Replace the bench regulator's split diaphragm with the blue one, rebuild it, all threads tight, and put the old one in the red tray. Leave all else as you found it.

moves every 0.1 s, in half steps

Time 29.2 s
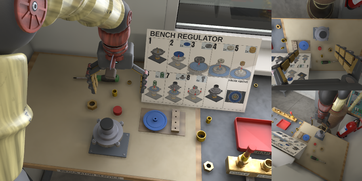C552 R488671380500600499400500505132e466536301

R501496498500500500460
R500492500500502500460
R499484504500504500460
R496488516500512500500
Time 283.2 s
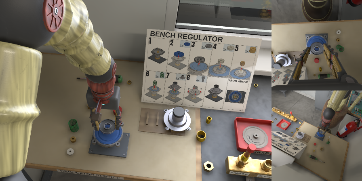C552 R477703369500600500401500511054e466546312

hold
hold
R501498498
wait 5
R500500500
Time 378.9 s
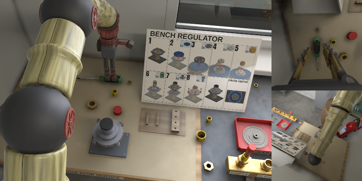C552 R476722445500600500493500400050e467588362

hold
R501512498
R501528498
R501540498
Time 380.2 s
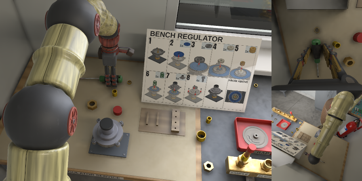C552 R476733445500600500493500400050e468595365

hold
hold
hold
hold
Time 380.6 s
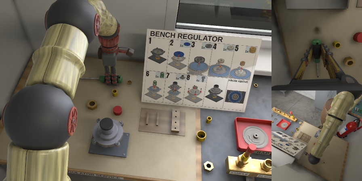C552 R476733445500600500493500400033e468595365

hold
hold
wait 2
R503476497
R504456493
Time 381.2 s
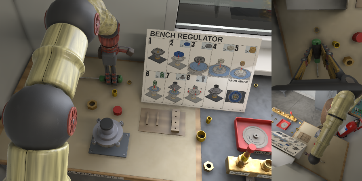C552 R476731445500600500493500400032e468594365

R510440478501500496500
R519442459499500490500
R530442439499500484500
R536440425496502480500
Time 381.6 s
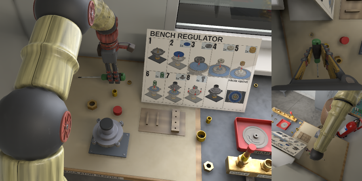C552 R480719436508600500493501400032e467582358

R541438413496502478500
R544438408495502476500
R545438405497502476500
R545436407497502476500
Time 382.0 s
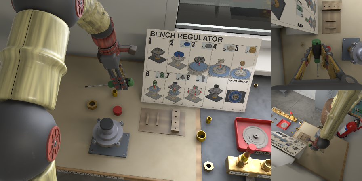C552 R489707417524597499492501400032e465567345

R545436407495502476500
R545436407495504475500
R545438405495504475500
R545436407495502475500
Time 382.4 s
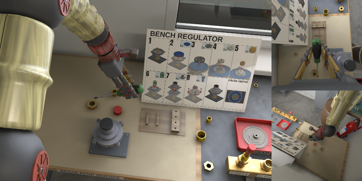C552 R498695399539592497491500400032e464556331

R545436407495502476500
R545436407497504476500
R545438407497504476500
R544438410497502476500
